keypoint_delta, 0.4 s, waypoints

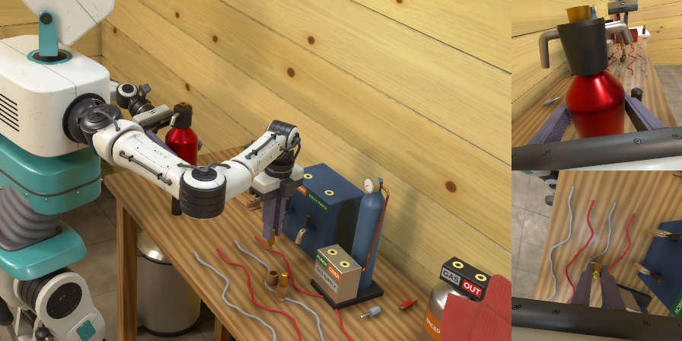R 123 993 1473, 1 100 0, 74 -1 67, 17. L -116 1006 1873, 73 34 -59, -63 0 -78, 91. Base. Camera 1131, 4 49 87, 100 -9 0

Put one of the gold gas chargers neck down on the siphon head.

R435398610513500493481501504 L500500500510501512491500487 B500500500
